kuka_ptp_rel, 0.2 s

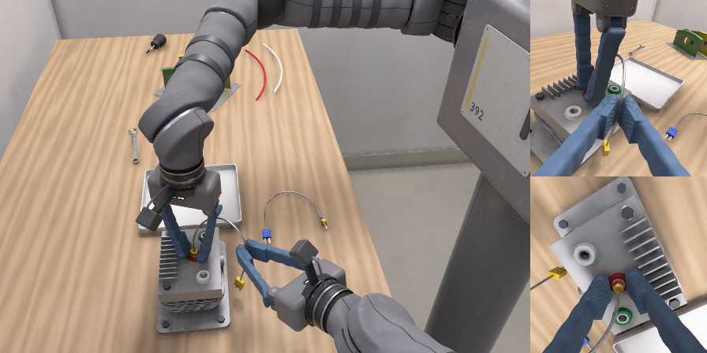R joints 94 17 -101 80 -114 97 -29, 582 -43 89, 0 0 -100, 88 -48 0, 18. L joints 74 55 -103 121 134 9 111, 503 19 126, 43 -87 -24, -90 -44 -1, 0. Camera 610 531 731, -19 -73 -65, -97 26 0

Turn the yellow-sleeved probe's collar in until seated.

R: PTP_REL {A1 -0.02, A2 -0.01, A3 0.00, A4 -0.05, A5 0.00, A6 0.00, A7 -0.04}
R: GRIP(0.0)
L: GRIP(0.0)
